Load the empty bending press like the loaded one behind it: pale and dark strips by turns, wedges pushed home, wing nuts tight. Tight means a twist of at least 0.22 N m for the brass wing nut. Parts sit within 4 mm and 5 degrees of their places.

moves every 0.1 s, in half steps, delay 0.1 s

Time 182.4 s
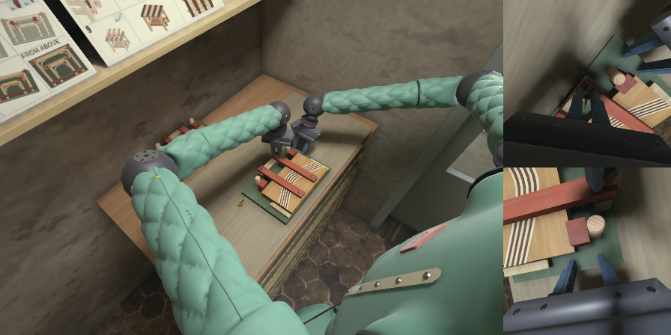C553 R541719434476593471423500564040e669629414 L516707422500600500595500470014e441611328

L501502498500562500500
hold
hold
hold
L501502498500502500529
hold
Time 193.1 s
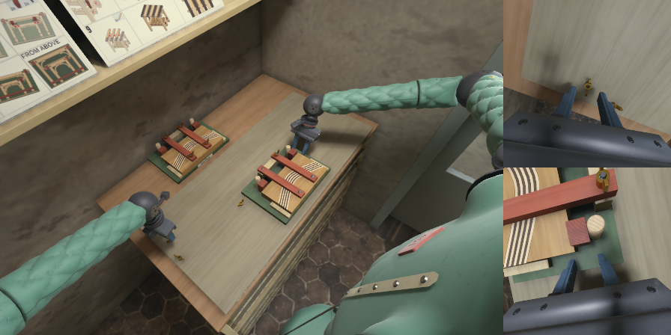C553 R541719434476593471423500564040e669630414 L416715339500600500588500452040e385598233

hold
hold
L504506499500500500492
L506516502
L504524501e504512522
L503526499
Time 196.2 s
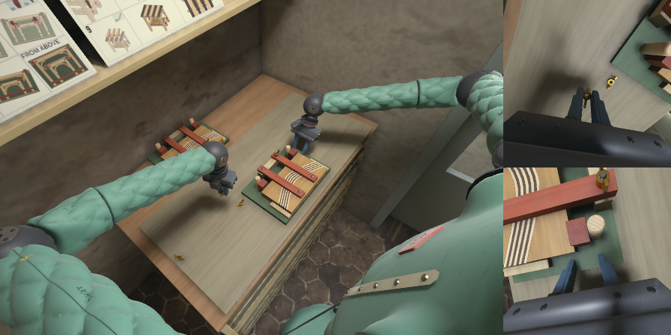C553 R541719434476593471423500564040e669630414 L467705379500600500594500465014e399602281

L591476571502492501500e557506593
L592474573502492501500e560506590
L593474571500492500500e566512590
L595476572501492498500e569510587
L574492557501492498500
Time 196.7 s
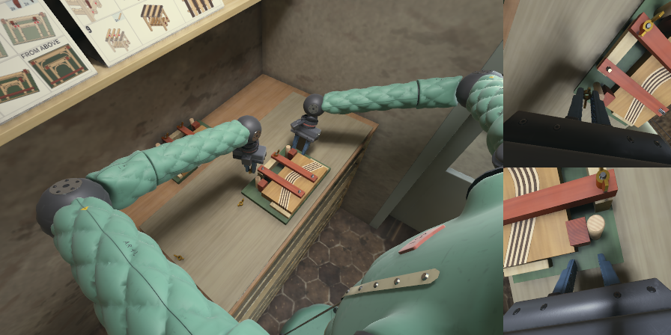C553 R541719434476593471423500564040e669630414 L492699398499600499596500472014e414603305

L551516539
L522530515
L505520504
L499508497
hold
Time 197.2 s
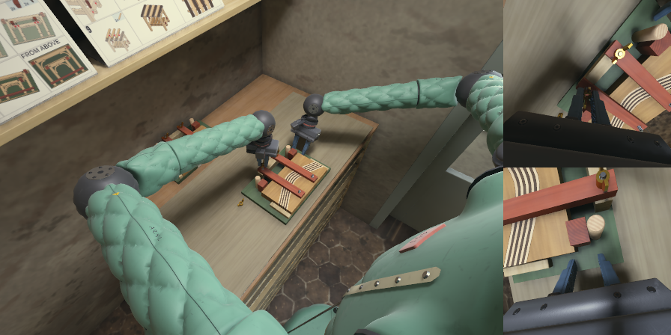C553 R541719434476593471423500564040e669630414 L502703406500600499597500475014e424607315

hold
hold
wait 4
L499496497
hold
L499498497
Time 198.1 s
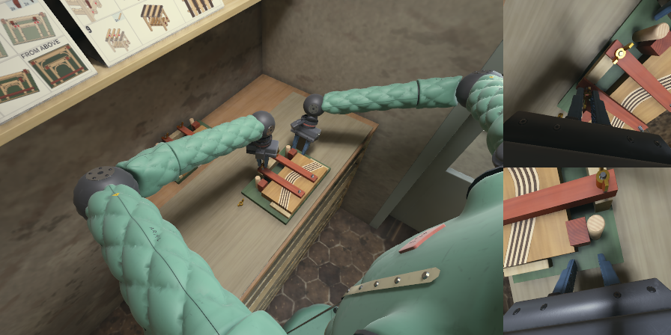C553 R541719434476593471423500564040e669630414 L502703406500600500597500475014e424607315

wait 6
L499502497
L499506496
L499508496
L501508498
L501510498
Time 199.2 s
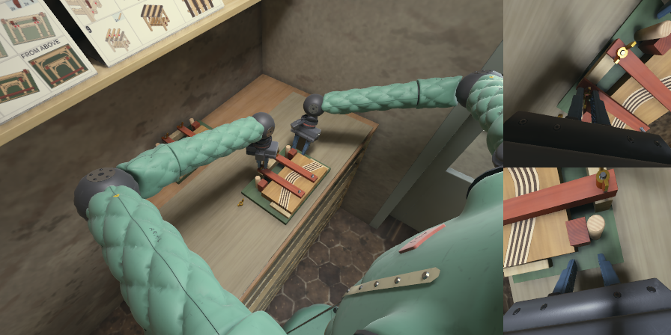C553 R541719434476593471423500564040e669629414 L501705405500600499597500475014e424608314

L501512498
L499508497
L501502498502508501500
L501502498500546500500e508496509
L501502498500580500500
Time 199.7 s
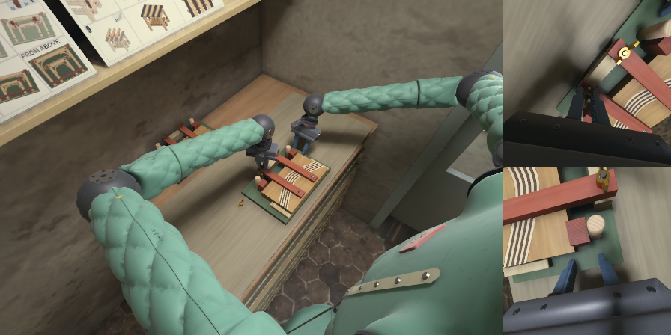C553 R541719434476593471423500564040e669630414 L502707406500600500596500473014e425609314

L501502498500564500500
hold
hold
hold
L501502498501502498529
hold
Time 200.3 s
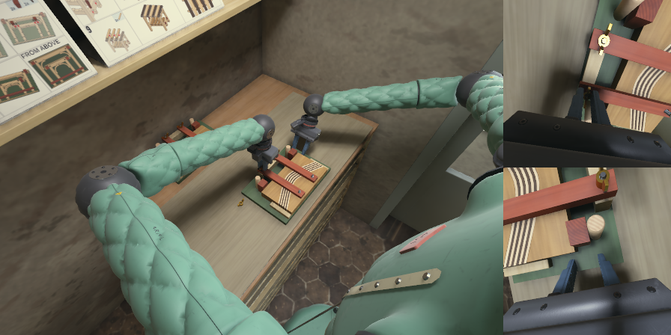C553 R541719434476593471423500564040e669629414 L502707405500600500579500439014e425607315

hold
L499502497500500500500
hold
hold
L488494490e496492499
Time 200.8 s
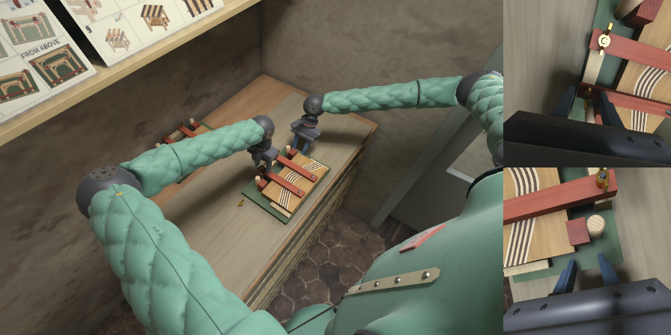C553 R541719434476593471423500564040e669629414 L502707406501600500579499438043e425608315

L469490478
L450490486499500502500
L439494514
L462498547
L511498571
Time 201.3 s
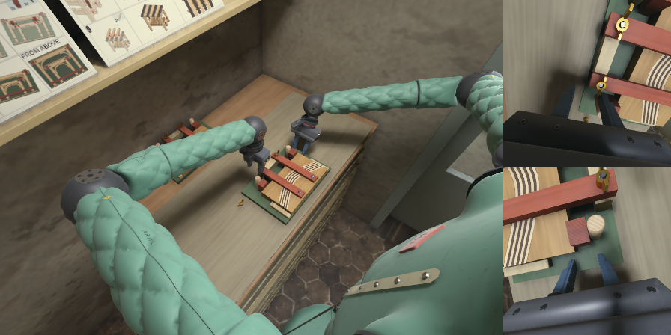C553 R541719434476593471423500564040e669630414 L493706405500600500579500438044e421605312

L555498553e558514556
L570498503502500501500e534506532
L542498454e499504497
L488498425e462500461
L445500441e454498452
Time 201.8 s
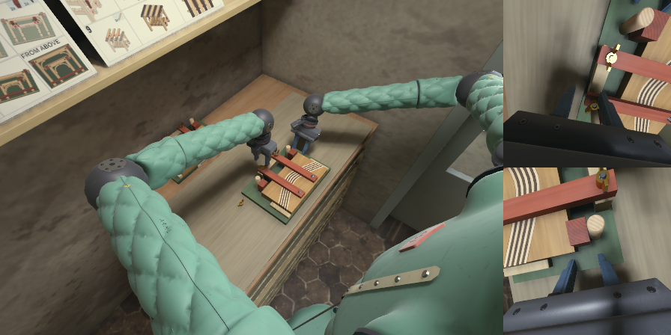C553 R541719434476592471423500564040e669629414 L501706411499600500579500438043e427606318

L430500490e478502476
L462498542e519510519
L513498573e553512552
L557498553
L570498505
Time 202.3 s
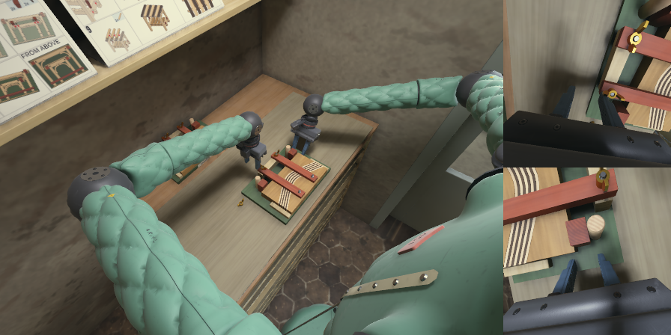C553 R541719434476593471423500564040e669629414 L492707412500600500579500438044e425606316

L540500454
L489498423e460496460
L445498441
L432498491
L462500542
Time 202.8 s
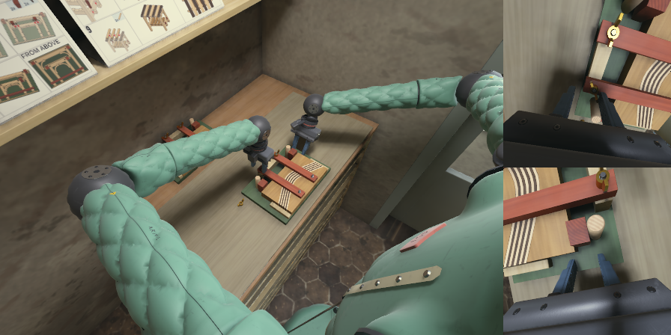C553 R541719434476593471423500564040e669630414 L496707404500600500579500438044e421605312

L513500573
L556498555e561514559
L572498506e537506535
L540498452e497502497
L487498422e460500460
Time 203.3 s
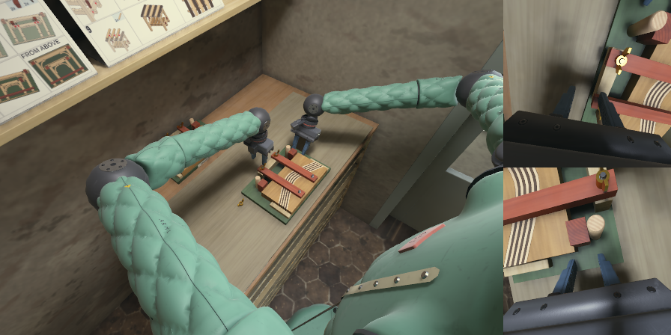C553 R541719434476592471423500564040e669629414 L500707414500600499579500438043e429607319

L443498442e456498455
L428498490e478500476
L460498542
L513498571
L557498553
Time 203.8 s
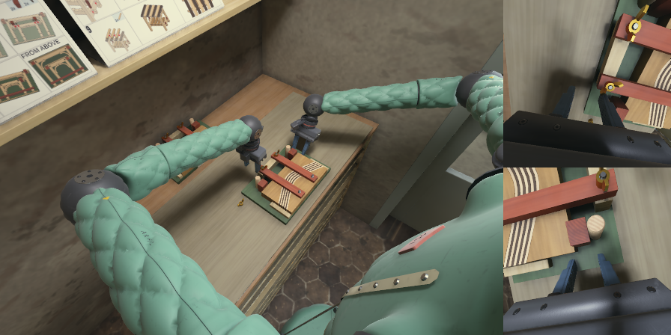C553 R541719434476593471423500564040e669630414 L491707408500600500579500438044e422606313

L570498505e537510535
L542500459e503502503
L495498437e473502473
L477498447e472502470
L500500475
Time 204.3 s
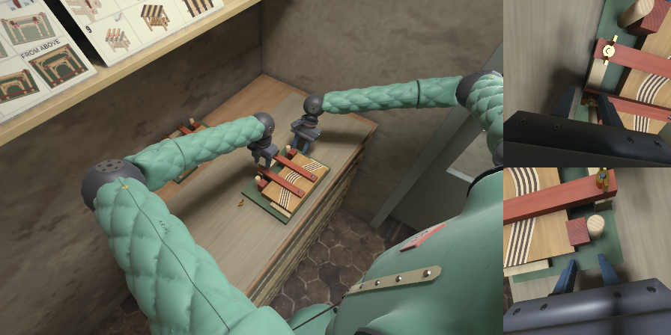C553 R541719434476592471423500564040e669629414 L500707408499600500579500438043e425606316

L520500496
hold
hold
hold
L499498497
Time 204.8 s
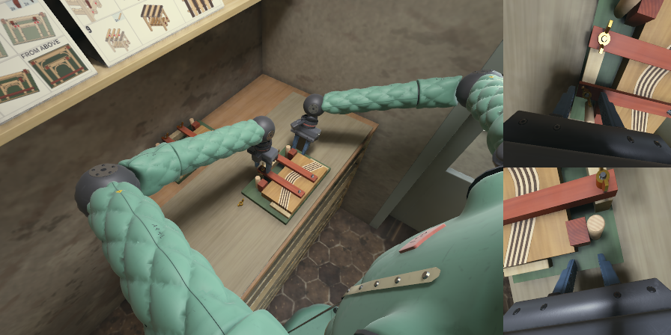C553 R541719434476593471423500564040e669629414 L501708405500600500579500438043e425606316

L499498497500500500460
L501498498500500500460
L501498498500500500463
hold
hold
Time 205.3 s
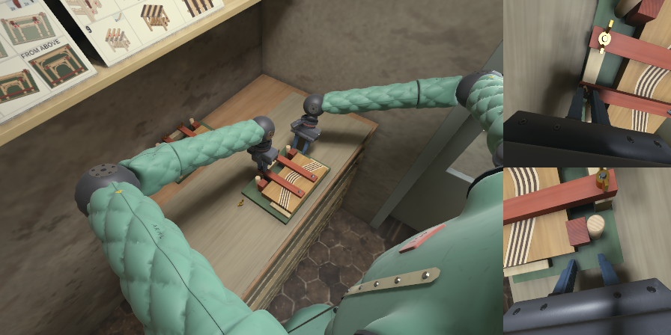C553 R541719434476593471423500564040e669629414 L501708405500600500579500438014e425607316

hold
L501498498500518500500
L501498498500548500500
L501498498500572500500e507490511
L501498498500580500500
L501498498500564500500
